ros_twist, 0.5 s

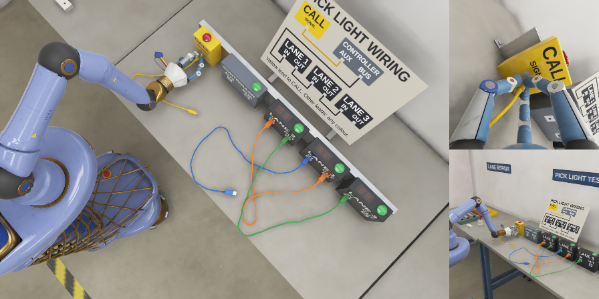R 719 9 52, 98 6 -20, 16 -85 51, 6, tips 0 -12 146, 6 3 143, -11 8 145. Base. Camera 426 -451 1143, 11 13 -98, 72 -69 -1

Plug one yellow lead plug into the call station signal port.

twist: {linear: {x: 0.018, y: 0.000, z: -0.001}, angular: {x: 0.00, y: 0.00, z: 0.00}}
gripper: {position: 0.012}
thumb: {thumb_x: 0.000, thumb_y: 0.013, thumb_z: -0.009}
index: {index_x: -0.011, index_y: -0.007, index_z: -0.010}
middle: {middle_x: 0.013, middle_y: -0.008, middle_z: -0.013}
cmd_vel: {linear: {x: -0.001, y: 0.000}, angular: {z: 0.000}}
